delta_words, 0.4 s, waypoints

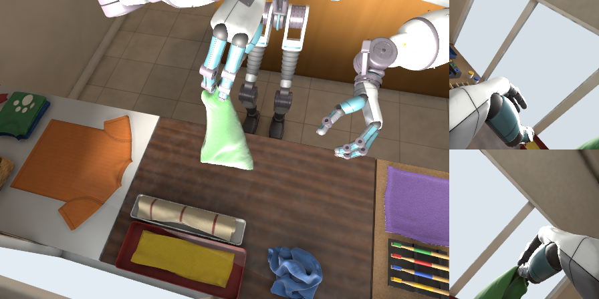R -32 390 318, -35 82 -45, -29 -55 -78, 0, tips 22 50 153, 31 65 155, 6 59 153. L 233 643 342, -81 35 -47, -51 0 86, 46, tips 22 -25 153, 30 -91 155, 6 -92 155. Base. Camera 1812, -6 89 45, 100 7 0

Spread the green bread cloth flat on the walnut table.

R right 0 ccw 1 tipleft 1 open 1t503528488i498480491m501491496 Lt500500500i500500500m500500499 B500500500
